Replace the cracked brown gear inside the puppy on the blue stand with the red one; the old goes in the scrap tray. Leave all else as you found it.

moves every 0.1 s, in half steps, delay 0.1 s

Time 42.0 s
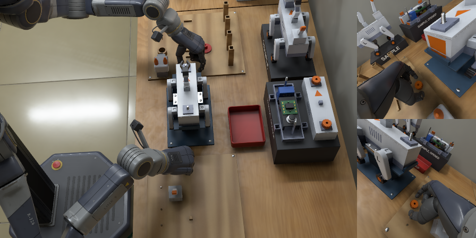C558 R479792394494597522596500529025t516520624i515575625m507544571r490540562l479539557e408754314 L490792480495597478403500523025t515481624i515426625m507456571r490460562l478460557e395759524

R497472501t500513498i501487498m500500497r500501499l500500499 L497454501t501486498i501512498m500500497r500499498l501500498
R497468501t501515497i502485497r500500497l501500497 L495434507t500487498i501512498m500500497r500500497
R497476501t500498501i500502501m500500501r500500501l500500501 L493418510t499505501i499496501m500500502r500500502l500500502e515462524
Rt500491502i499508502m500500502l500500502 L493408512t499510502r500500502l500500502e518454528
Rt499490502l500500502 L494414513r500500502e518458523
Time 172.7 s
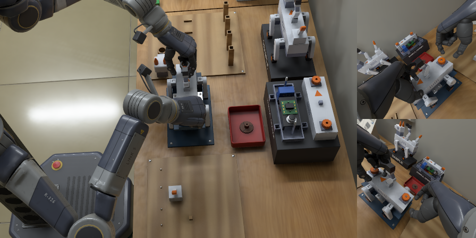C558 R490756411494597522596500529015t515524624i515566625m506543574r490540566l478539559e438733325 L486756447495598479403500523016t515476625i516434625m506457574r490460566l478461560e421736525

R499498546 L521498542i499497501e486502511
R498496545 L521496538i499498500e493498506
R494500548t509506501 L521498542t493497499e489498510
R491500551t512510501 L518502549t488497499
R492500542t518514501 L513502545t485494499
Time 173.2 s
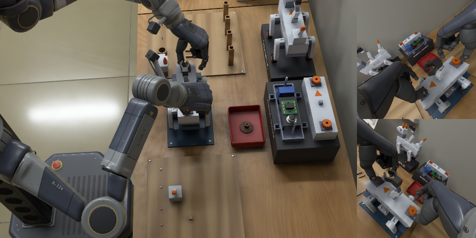C558 R492756421493598521596500529027t500514623i515569625m506543574r490540566l478539559e444731334 L492756454494597478403500523021t529480625i515431625m506457574r490460566l478461560e419735526

Rt522519500 Lt478492499
Rt511512498 Lt472491499
Rt500500499 Lt473486498
Rt495496501 Lt492494498
Rt495495501 Lt504501500
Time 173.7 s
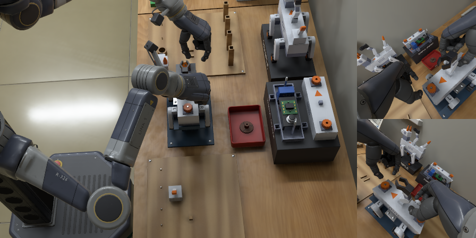C558 R492756428493597521596500529011t520529623i515569625m506543574r490540566l478539559e446731337 L494757462495597478402500522015t509473623i515431625m506457574r490460566l478461560e417735528

R494496493 L493494495t507504501
R496496494 L494496493
R496498494 L497496492
R498498495 Lt501501501
hold
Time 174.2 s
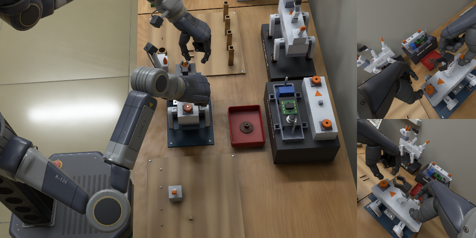C558 R491756426494597522596500529016t516525624i515569625m506543574r490540566l478539559e445731336 L494756460495597478403500523017t514475624i515431625m506457574r490460566l478461560e418735527

hold
hold
R498492499t499496500i500505500 L496492498t500504500i500496500
R498484499 L496484498
R498482499 L498480499t500503500
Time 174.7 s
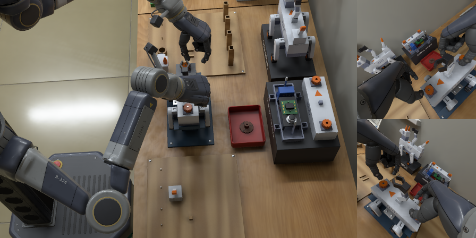C558 R492755426493597522596500529019t515523624i515571625m506543574r490540566l478539559e445731336 L494755459495597478403500523020t515478625i515429625m506457574r490460566l478461560e418735527

R498482499 L498482499
Rt500499500
hold
L499498497
hold
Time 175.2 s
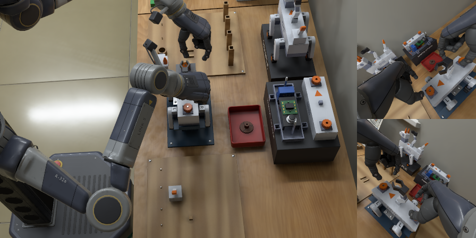C558 R492752426494597522596500529023t515520624i515574625m506543574r490540566l478539559e446729336 L494752459495597478403500523023t515480625i515427625m506457574r490460566l478461560e419733528

hold
hold
R497498501 L497500501
R498500504 L498500505
R499500506 L499500508
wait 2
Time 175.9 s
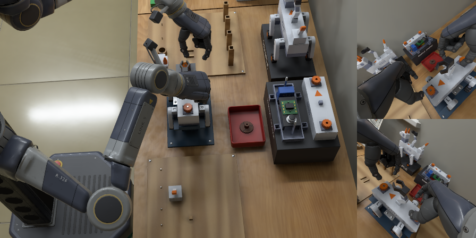C558 R492752427493597522596500529023t515520624i515574625m506543574r490540566l478539559e446729337 L494752460495597478403500523023t515480625i515427625m506457574r490460566l478461560e419734528

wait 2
Lt500504500i500495501m500500504
Lt500513501i502485502m500498521
Lt500524500i505475500m499478542
Lt500527498i506478499m500445544
Lt501520497i506483497m501443527
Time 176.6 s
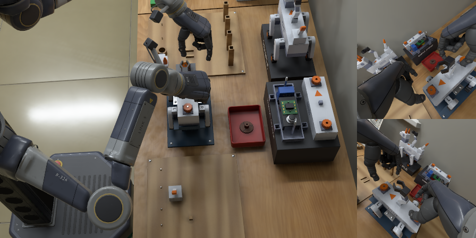C558 R492752427494597522596500529023t515520624i515574625m506543574r490540566l478539559e446729337 L494752461495597478403500523045t515492626i517411627m505454598r490460566l478461560e419734528

Li504492498m502463507
Lm501484500
Lt500501500
hold
hold
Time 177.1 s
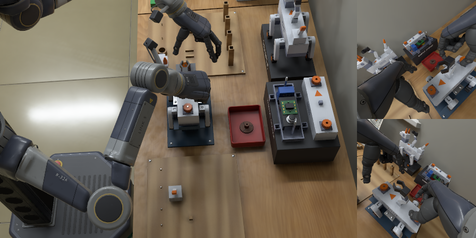C558 R492752427493597522596500529023t515520624i515574625m506543574r490540566l478539559e446729337 L494752461495597478403500523096t515513623i523396625m506394626r490460566l478461560e419734528

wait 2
Rt500499500i500501501m500500501
Rt500492501i501509502m499501512
Rt500481501i502520501m498510532
Rt500473499i505525499m498538546
Rt500476498i505520498m500559537
Ri507512498m502547517
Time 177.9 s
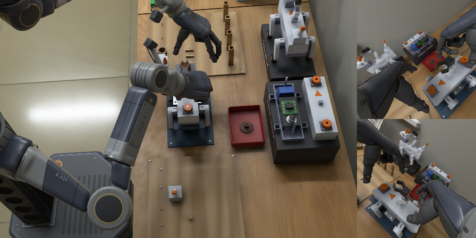C558 R492752427493597522596500529057t515502625i517593627m504555609r490540566l478539559e446729337 L494752461495597478403500523096t515512623i523396625m506394626r490460566l478461560e419734528

Rm502528502
hold
hold
Ri500501500
hold
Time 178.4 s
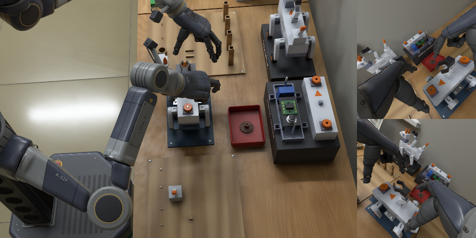C558 R492752427493597522596500529096t515488623i524605624m506606625r490540566l478539559e446729337 L494752461495597478403500523096t515512623i523396625m506394626r490460566l478461560e419734528

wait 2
R495494482500502500500t500506501i500495501m500498500 L485504509498496499500t500494502i500502501m500502500
R488490462502504501500t500515501i500486501m500489500e487496470 L470510518498492499500t500484502i500510501m500510500
R480498436504508500500t500515501i500486501m500488500 L459514523498490499500t500485501i500511500m500511500
R475512413504510500500t500512500i500489500m500488500 L453516527496490500500t500490500i500509500m500511500
R475526399504512502500i500489500m500488500 L449518530496488500500t500500499i500500499m500501500e442526518
